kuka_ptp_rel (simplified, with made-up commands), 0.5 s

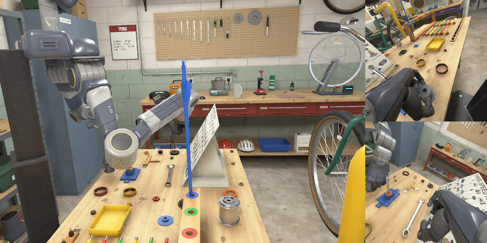R joints 84 51 -76 103 89 -91 -37, 370 -253 1050, -22 15 -97, 55 83 0, 23, tips 16 21 107, 16 73 108, 6 44 74, -10 40 66, -22 39 60. L joints 56 35 -127 112 51 -54 -7, 168 -48 911, -33 -5 -94, -15 99 0, 17, tips 17 -25 107, 18 -68 108, 6 -45 63, -10 -41 57, -22 -41 51. Torso joints 710. Base. Camera -156 -1100 1393, 55 79 -26, 82 -58 -3

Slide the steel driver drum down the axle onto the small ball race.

R: PTP_REL {A1 -0.12, A2 0.10, A3 0.12, A4 -0.07, A5 0.10, A6 -0.04, A7 0.06}
R: GRIP(22.8)
L: PTP_REL {A1 -6.83, A2 -0.42, A3 23.48, A4 12.02, A5 2.76, A6 -18.66, A7 12.14}
L: GRIP(1.3)
L: SET_thumb({thumb_x 0.1, thumb_y -4.4, thumb_z -1.3})
L: SET_index({index_x 0.2, index_y 3.6, index_z -2.1})
L: SET_ring({ring_x 0.2, ring_y -2.0, ring_z -1.0})
